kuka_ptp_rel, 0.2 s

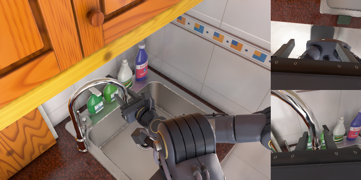R joints -43 46 -24 82 70 -38 -60, 706 -42 1138, 97 -18 -17, -18 -98 0, 40. L joints -32 7 4 70 -18 114 30, 345 154 1261, 0 0 -100, 0 -100 0, 110. Torso joints 485. Camera 266 342 1805, 47 -48 -74, -72 -69 -1

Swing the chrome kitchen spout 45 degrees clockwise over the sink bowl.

R: PTP_REL {A1 -0.06, A2 -0.06, A3 0.06, A4 0.19, A5 -0.10, A6 -0.14, A7 0.13}
